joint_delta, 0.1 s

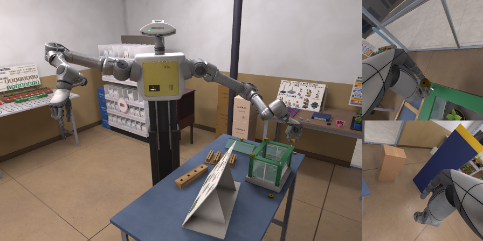R joints 51 109 -60 136 59 -54 72, 521 -453 440, 0 0 -100, 98 -21 0, 21, tips 14 24 134, 17 77 136, 7 47 80, -11 43 71. L joints -9 63 0 99 25 -92 100, 403 743 212, 0 2 -100, 7 -100 -2, 8, tips 16 -34 134, 16 -69 136, 7 -48 68, -11 -47 60. Torso joints 900. Base. Camera 1614 0 851, -93 7 -37, 9 100 -2

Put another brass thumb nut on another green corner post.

R500500500500500500500499t500500500i500500500m500500500r500500500 L498495494500488504506492t501487496i502514496m500500500r500500500 B500500500
